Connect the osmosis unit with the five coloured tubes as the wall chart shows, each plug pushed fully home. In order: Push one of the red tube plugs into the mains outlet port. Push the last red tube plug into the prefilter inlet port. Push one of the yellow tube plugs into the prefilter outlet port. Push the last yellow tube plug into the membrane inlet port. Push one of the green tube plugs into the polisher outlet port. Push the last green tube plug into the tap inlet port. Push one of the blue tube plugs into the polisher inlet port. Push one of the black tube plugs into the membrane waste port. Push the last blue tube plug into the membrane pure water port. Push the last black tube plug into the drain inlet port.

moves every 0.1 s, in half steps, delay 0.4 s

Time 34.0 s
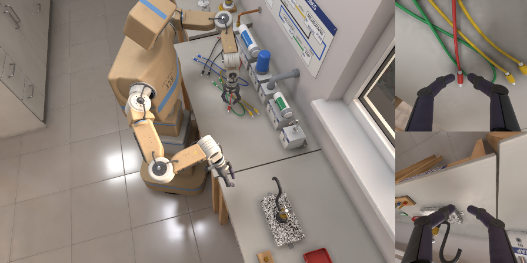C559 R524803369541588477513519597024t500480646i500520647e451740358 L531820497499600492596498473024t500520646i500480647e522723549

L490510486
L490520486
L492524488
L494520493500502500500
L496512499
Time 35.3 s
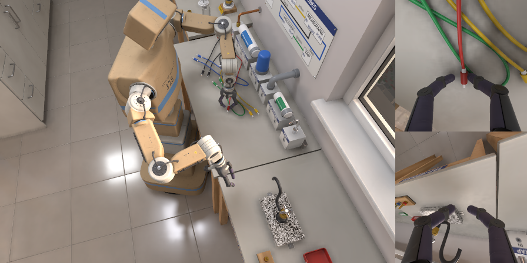C559 R524803369541588477513519597024t500480646i500520647e451740358 L526826495499600493596499471024t500520646i500480647e521728546

hold
L502506501t500496500i500504500
Li500504501
Lt500496501
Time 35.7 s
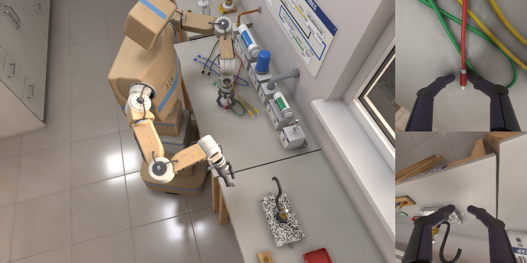C559 R524803369541588477513519597024t500480646i500520647e451740358 L524827495499600493596499471024t500520646i500480646e521729546

Lt500496501i500504501
Lt500495500i500504500
L497508503500500500500t500494500i500505500
Lt500494499i500505500
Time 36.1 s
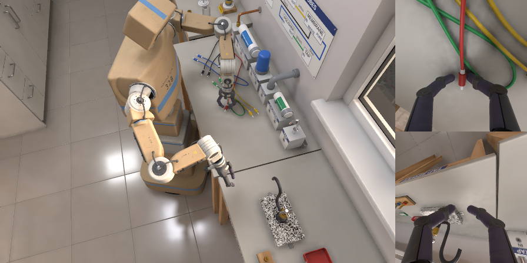C559 R524803369541588477513519597024t500480646i500520647e451740359 L525827495499600493596499471020t500517646i500481646e521729546

Lt500497499i500501500
Lt500486494i500519492
Lt500474485i500536478
Lt500465476i500547464
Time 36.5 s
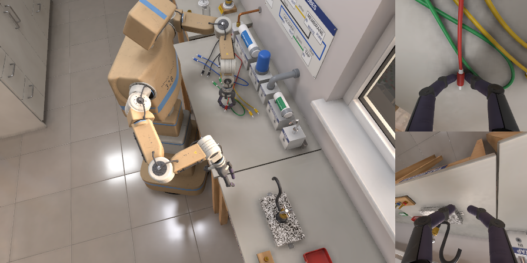C559 R524803369541588477513519597024t500480646i500520647e451740358 L526827495500600493596498472013t500514647i500484646e521729546

Lt500466477i500546465
Lt500467479
Lt500468479i500545466
hold
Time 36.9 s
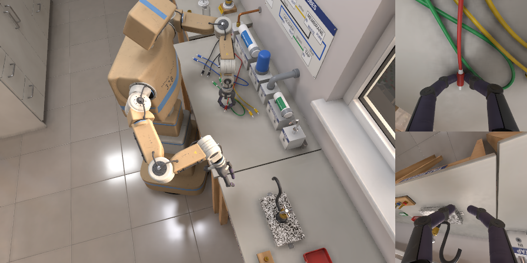C559 R524803369541588477513519597024t500480646i500520647e451740358 L525828495500600493596498472008t500511645i500487645e521729546

hold
L496488509
L501472515500496500500
L505454521497480492500
L506442530493462485500
L509440538488446480500
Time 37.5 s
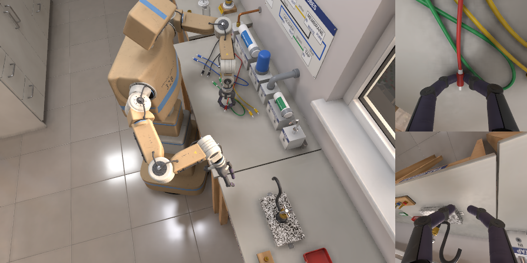C559 R524803369541588477513519597024t500480646i500520647e451740358 L525828495499600493596499472007t500511645i500487645e521729547

Re502502501 L513446545486438482500e503470555
L516456553483436483500
L518466560480434486500
L522478566480432490500
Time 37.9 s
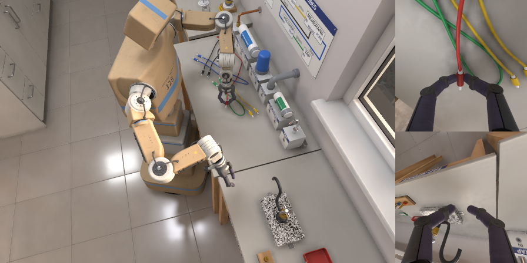C559 R524803369541588477513519597024t500480646i500520647e451740358 L527818500509599490599490491007t500511645i500487645e523723556

L523488569480432497500
L524494571480432501500
L525498574481432504500
L526500572486432510500e486504554
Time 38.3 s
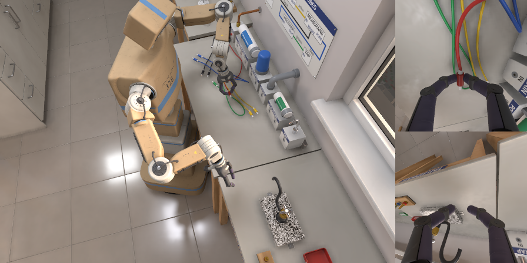C559 R524803369541588477513519597024t500480646i500520647e451740358 L531810509525596485592481534007t500511645i500487645e523719567

L527502570488432515500e482498547
L526506566491434518500e486502535
L528512566494434521500e491506524
L533520560498434523500e500510504
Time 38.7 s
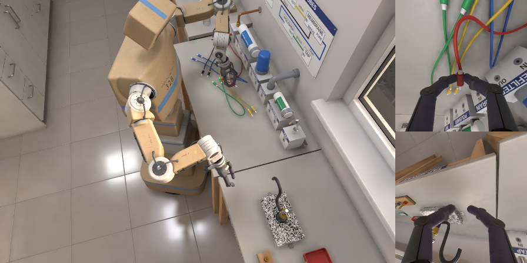C559 R524803369541588477513519597024t500480646i500520647e451740358 L537808526533594487558491581007t500511645i500487645e519721585

L539524549502436522500e510514480
L543530534505442519500e516516459
L544532519507454515500
L538522512505472508500
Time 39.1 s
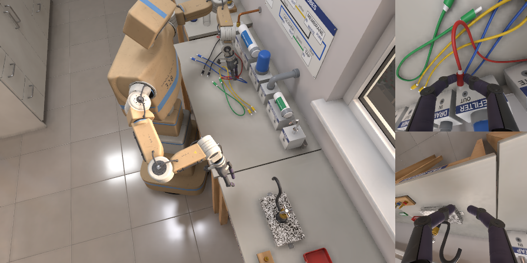C559 R524803369541588477513519597024t500480646i500520647e451740358 L544811540523597496512502599007t500511645i500487645e517722591

L528510511
L516502508
L507500505
hold
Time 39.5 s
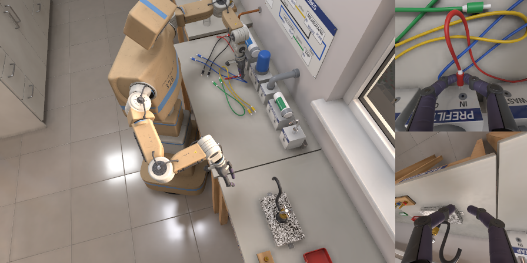C559 R524803369541588477513519597024t500480646i500520647e451740358 L553818547509599506473497596007t500511645i500487645e520725582

L499498502
hold
Li500546465
hold
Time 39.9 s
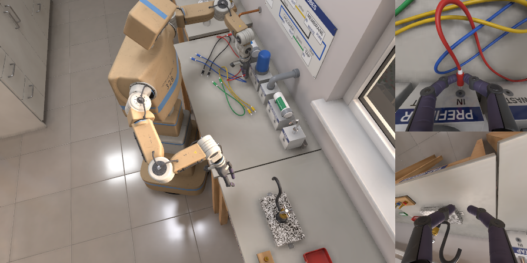C559 R524803369541588477513519597024t500480646i500520647e451740358 L557819548508599506471496596007t500511645i500487645e521726581

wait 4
L497498503500504494500
L499498504502506488500
L502498505
L507498505
